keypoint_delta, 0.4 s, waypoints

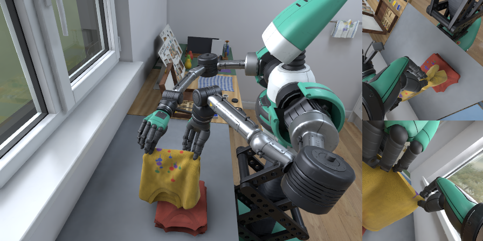R -81 533 617, -36 79 -50, -11 -57 -82, 1, tips 14 37 125, 21 52 126, 7 54 128, -13 47 122, -28 49 109. L 71 531 593, -22 88 -42, -15 -46 -88, 0, tips 14 -36 125, 21 -52 126, 5 -51 126, -13 -47 122, -28 -49 110. Base. Camera 783, 2 56 83, 100 -4 0

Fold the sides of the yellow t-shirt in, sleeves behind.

R496472517500507516502515522t506536481i498477489m498484492r500501500l500500500 L493474521512513522510506515t505464482i498522490m500512494r500500500l500500500 B500500500
